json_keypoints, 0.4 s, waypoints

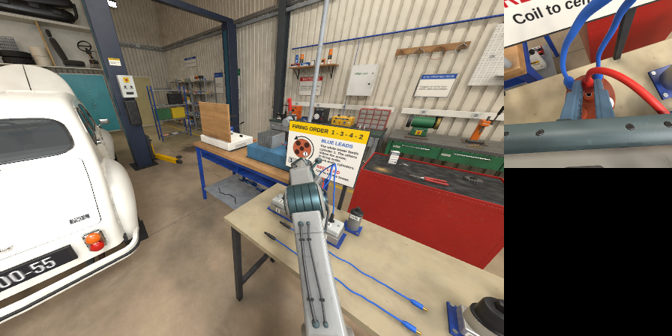R 790 -239 174, 37 -62 -69, -86 -51 -1, 14. Base. Camera 16 147 655, 90 -3 -43, -4 -100 0
{"arm": {"points": [744.9, -165.5, 256.7, 804.4, -230.7, 173.7, 775.0, -248.1, 173.3]}, "base": [0.0, 0.0, 0.000]}

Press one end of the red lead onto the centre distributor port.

{"arm": {"points": [746.2, -166.0, 252.4, 799.5, -233.6, 168.2, 782.4, -243.9, 168.0]}}
